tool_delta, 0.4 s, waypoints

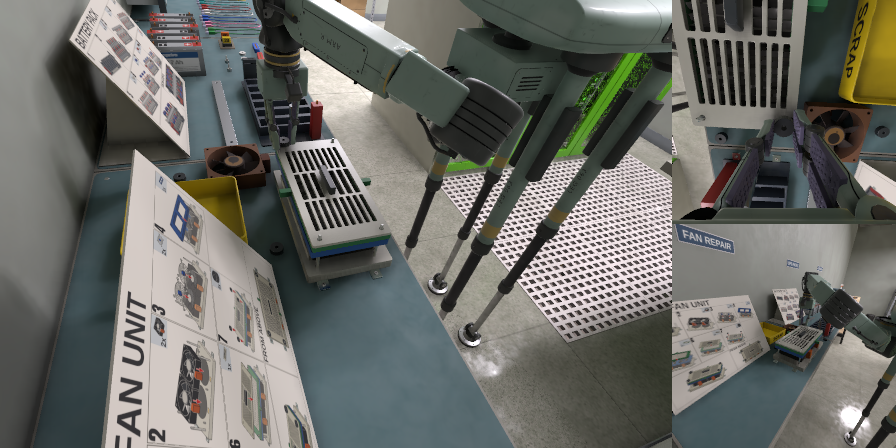R -73 396 653, 0 100 0, -93 0 -37, 23. Base. Camera 513, 7 70 71, 100 -9 0

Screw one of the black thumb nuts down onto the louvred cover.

R500501500500500614492 B500500500
